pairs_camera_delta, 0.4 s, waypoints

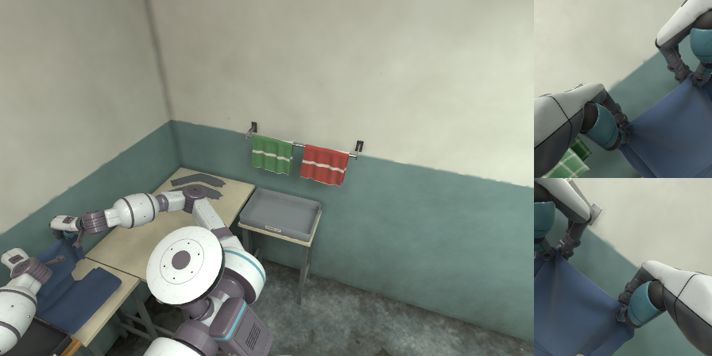R -897 255 1298, -49 57 66, -84 -53 -16, 2, tips 22 41 154, 30 64 155, 8 64 156. L -966 355 1156, -49 56 66, 72 69 -5, 3, tips 22 -43 154, 31 -65 156, 6 -66 155. Base. Camera 2093, 1 -80 -59

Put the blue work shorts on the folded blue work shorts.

R: position x=-73 y=+17 z=+46 rotation rx=+2.2 ry=-3.5 rz=+4.9 grip=-2 thumb thumb_x=+5 thumb_y=+42 thumb_z=-18 index index_x=-2 index_y=-27 index_z=-13 middle middle_x=-1 middle_y=-14 middle_z=-8 | L: position x=-73 y=+18 z=+46 rotation rx=+2.2 ry=-3.5 rz=+4.6 grip=-3 thumb thumb_x=+5 thumb_y=-38 thumb_z=-16 index index_x=-3 index_y=+28 index_z=-13 middle middle_x=+1 middle_y=+13 middle_z=-7 | base forward=+0 left=+0 turn_left=+0.0
